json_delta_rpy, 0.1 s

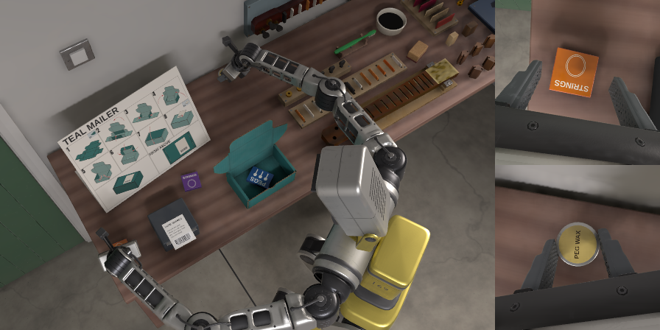R 692 -409 42, 50 -4 -86, -9 -100 0, 48. L 647 308 44, 40 -30 -87, -60 -80 -1, 80. Base. Camera 80 569 1638, 21 -39 -90, -88 -48 1

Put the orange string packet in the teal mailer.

{"right": {"grip": 0.40}, "left": {"position": {"x": 2.1, "y": -0.6, "z": -4.5}, "grip": 0.69}}
